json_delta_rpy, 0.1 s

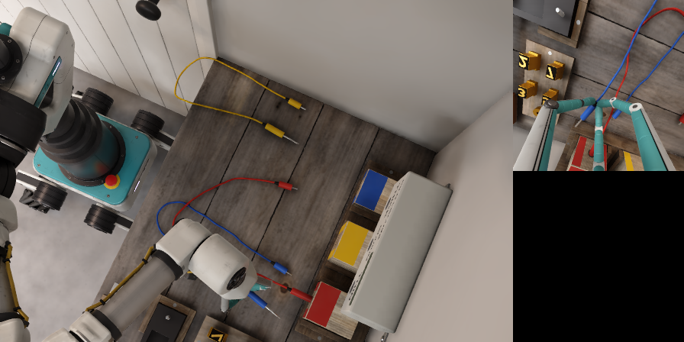R 575 -181 71, 17 -3 -99, 17 99 0, 3, tips 0 -13 199, 2 2 199, -6 5 198. Base. Camera 610 -214 1508, -8 18 -98, 92 40 0

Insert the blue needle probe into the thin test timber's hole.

{"arm": {"position": {"x": -3.8, "y": 0.4, "z": 4.5}, "grip": 0.00, "index": {"index_x": -1.4, "index_y": -0.4, "index_z": -0.9}, "middle": {"middle_x": 0.9, "middle_y": -0.4, "middle_z": -0.5}}}
